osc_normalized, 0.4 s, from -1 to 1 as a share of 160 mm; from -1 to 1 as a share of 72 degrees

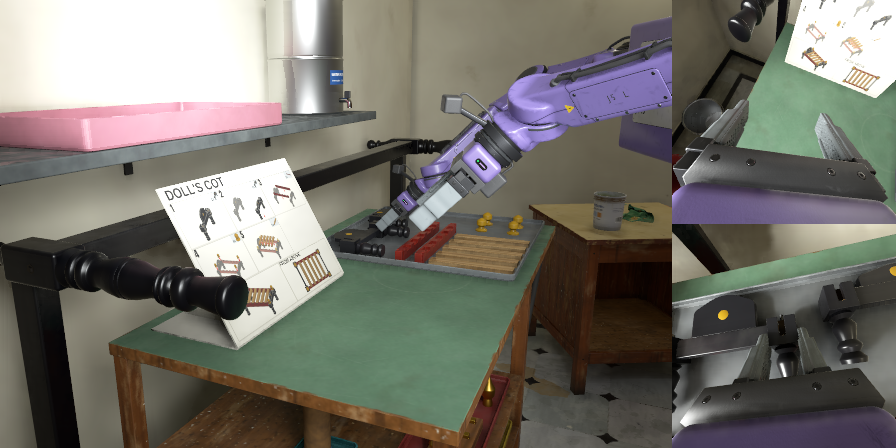R 614 -498 804, 66 -25 -71, -34 -94 0, 39. L 543 258 1015, 70 -10 -71, -14 -99 0, 94. Base. Camera 588 1091 1204, 10 -96 -25, -99 -10 -1

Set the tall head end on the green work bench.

[-0.007, 0.009, 0.087, 0.001, -0.007, 0.008, 0.37, 0.016, -0.106, 0.074, -0.044, 0.006, -0.042, -1.00, 0.000, 0.000, 0.000]
